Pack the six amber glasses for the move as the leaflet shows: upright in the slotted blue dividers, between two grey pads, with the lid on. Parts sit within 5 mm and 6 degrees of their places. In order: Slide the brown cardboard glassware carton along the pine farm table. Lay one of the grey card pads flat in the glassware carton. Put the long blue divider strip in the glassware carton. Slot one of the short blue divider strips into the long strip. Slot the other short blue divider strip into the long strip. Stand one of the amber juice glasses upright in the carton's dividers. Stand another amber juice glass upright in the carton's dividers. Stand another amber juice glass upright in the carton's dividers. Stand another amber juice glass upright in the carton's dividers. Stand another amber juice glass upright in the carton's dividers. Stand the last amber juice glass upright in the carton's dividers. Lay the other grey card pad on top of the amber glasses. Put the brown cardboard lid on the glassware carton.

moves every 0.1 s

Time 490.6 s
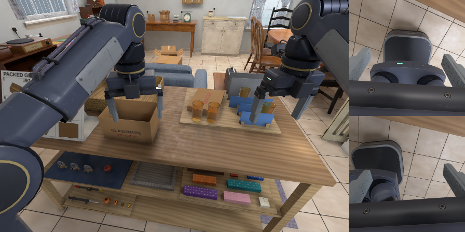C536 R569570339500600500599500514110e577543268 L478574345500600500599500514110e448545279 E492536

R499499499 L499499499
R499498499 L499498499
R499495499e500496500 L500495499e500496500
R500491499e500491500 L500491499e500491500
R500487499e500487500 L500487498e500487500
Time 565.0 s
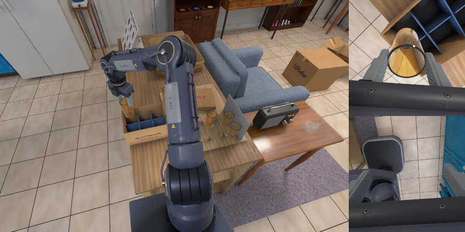C552 R621564180500600500525500403110e552537163 L442659392500600499587500451054e504570355 E576552

L500546499
L500548499
L500543499
L500531499
L500520499501500500510e499513506
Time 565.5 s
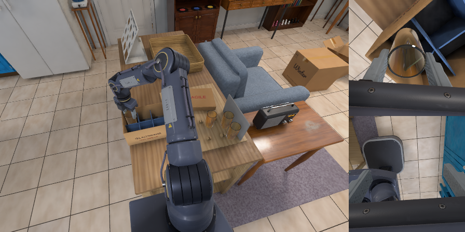C552 R621564180500600500525500403110e552537162 L442683392500600499587500451054e500581361 E576552

L500509499501500500508
hold
hold
hold
hold
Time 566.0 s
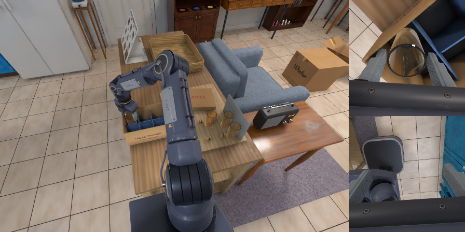C552 R621565180500600500525500403110e552537163 L442685392500600500587500451062e500583362 E576552

hold
hold
L500488499
L501476499
L505465501
L511461506500500500503
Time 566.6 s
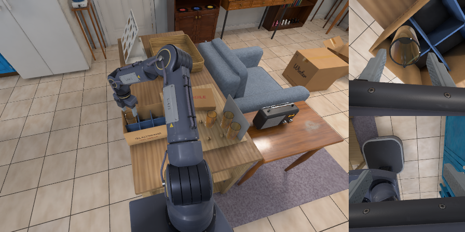C552 R621564180500600500525500403110e552537163 L444674393500600500587500451062e502578359 E576552

L527474517
L543493527499500500506
L552502532e529505504
L552504533500500500509e529508504
L552504533e526510504
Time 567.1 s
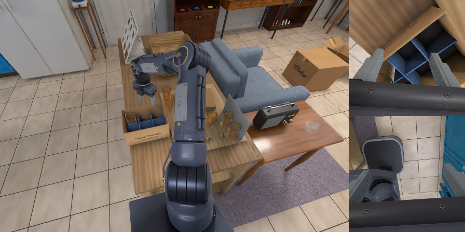C552 R621564180500600500525500403110e551537162 L468671409500600500587500451071e516575359 E576552

L553504533e524512504
L551504532e521514505
L546504529500500499503e518515505
L536503522
L525502515
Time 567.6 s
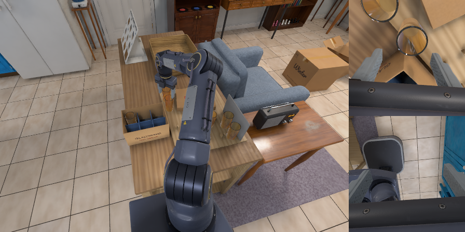C552 R621565180500600500525500403110e551537162 L493673424500600499587500451074e526583361 E576552

L513500507
hold
L499499499
hold
hold
hold
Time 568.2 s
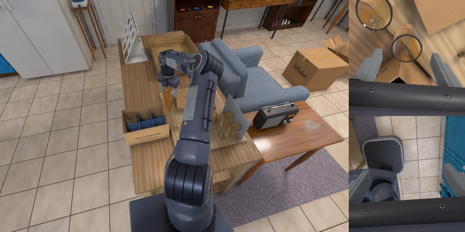C552 R621564180500600500525500403110e551537162 L495674426500600499587500451074e527584362 E576552

L499510498501500500500
L498522498
L498526498
L499522499
L500513499
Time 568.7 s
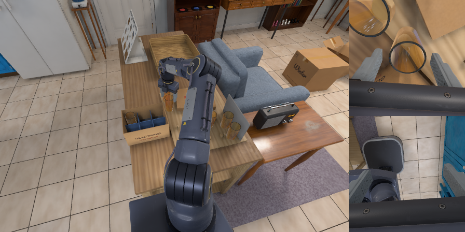C552 R621564180500600500525500403110e551537162 L494684425500600500587500451074e527589364 E576552

hold
hold
L499498499501500500460
L499498499501500500460
L500499499500500500460
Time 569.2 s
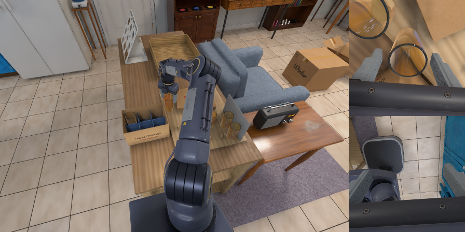C552 R621564180500600500525500403110e551537162 L494685425500600501587500451074e527589364 E576552

hold
L499499499500499500460
L499499499500499500490
L499499499500500500490
L499499498500501500490
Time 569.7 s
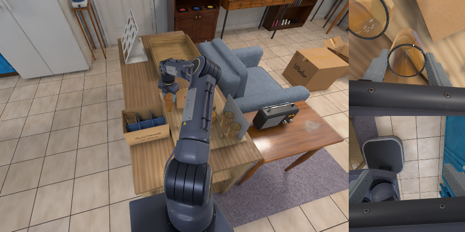C552 R621564180500600500525500403110e551537162 L494685426500600500587500451055e527590364 E576552

hold
L499499499
hold
hold
hold
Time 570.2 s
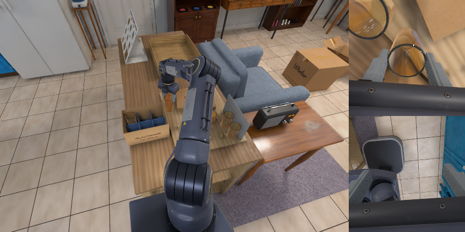C552 R621564180500600500525500403110e551537162 L494685425500600500587500451055e527590364 E576552

L500487499500499500500
L500473498
L501455498
L499443497e502473487
L492438492
